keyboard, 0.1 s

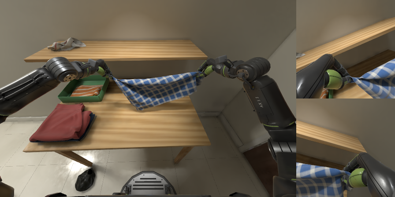R 269 294 466, -37 85 37, 13 -35 93, 0, tips 13 41 125, 20 53 126, 4 53 126, -12 47 121, -28 49 109. L -204 299 461, 35 87 34, 0 37 -93, 0, tips 15 -41 125, 17 -51 126, 4 -46 125, -13 -47 122, -27 -49 110. Base. Head 0 46. Camera 605, 0 72 70, 100 0 0

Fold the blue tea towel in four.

R> f11 s4 k1 L> f11 s4
